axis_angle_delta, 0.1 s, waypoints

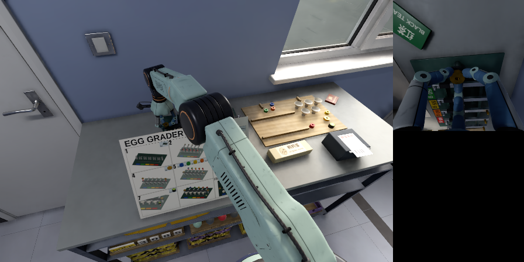R 672 174 75, 0 -1 -100, 77 -63 1, 22, tips 0 -19 146, 13 9 145, -19 10 146. Base. Head -15 48. Camera 46 191 704, 65 -17 -74, -26 -97 0

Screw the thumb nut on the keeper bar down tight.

position: -0.2 -0.3 0.1; rotation: 0.02 0.01 -1.00 20.9; gripper: 0.7; thumb: 0.0 1.7 -0.8; index: -2.1 -0.2 -1.1; middle: 2.0 -2.2 -1.5
base: 0.0 0.1 0.0
head: -0.2 -0.6
